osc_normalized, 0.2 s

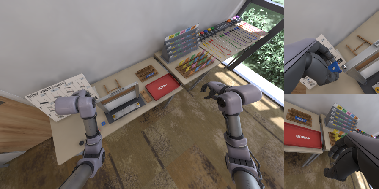R 501 -400 347, 0 0 -100, 100 0 0, 33, tips 15 23 124, 23 70 125, 5 71 125, -11 40 66, -27 37 59. L 461 332 329, 1 0 -100, -89 -45 -1, 24, tips 15 -27 124, 22 -66 125, 5 -65 125, -12 -42 56, -28 -39 51. Base. Head 0 63. Camera 223 0 885, 45 0 -89, 0 -100 0

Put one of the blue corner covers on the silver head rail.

[0.000, 0.000, 0.000, 0.000, 0.000, 0.000, 0.31, 0.000, 0.000, 0.000, 0.000, 0.000, 0.000, 0.000, 0.000, 0.000, 0.000, 0.000, 0.000, 0.000, 0.000, 0.000, 0.045, -0.106, 0.038, 0.004, -0.001, 0.044, 0.81, 0.000, 0.000, 0.000, 0.000, 0.000, 0.000, 0.000, 0.000, 0.000, 0.000, 0.000, 0.000, 0.000, 0.000, 0.000, 0.001, -0.002, 0.000, 0.000, 0.000]
